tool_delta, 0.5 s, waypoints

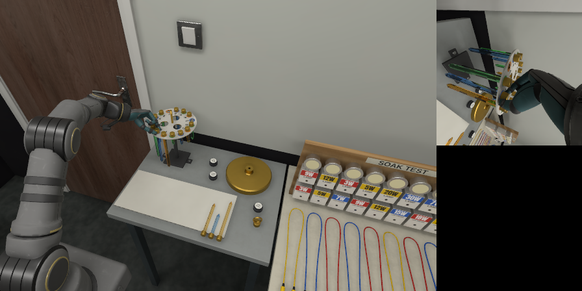R -216 638 744, 68 66 -32, 42 0 91, 3, tips 14 27 104, 13 52 105, 5 34 54. Base. Camera 847, 1 69 72, 100 -1 0

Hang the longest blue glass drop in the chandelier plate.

R500500500500500500504t500498500i500503500m500500500 B500500500
